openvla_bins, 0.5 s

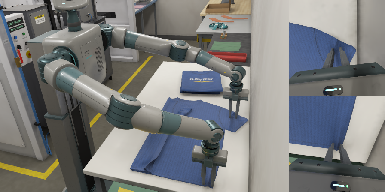R 263 356 1078, 7 87 48, 94 10 -32, 23. L 504 111 1481, 8 87 49, 94 10 -32, 22. Base. Camera 1687, -7 -87 -49

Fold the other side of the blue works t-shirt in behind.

123 128 130 128 128 128 14 122 128 130 127 128 128 15 128 128 128
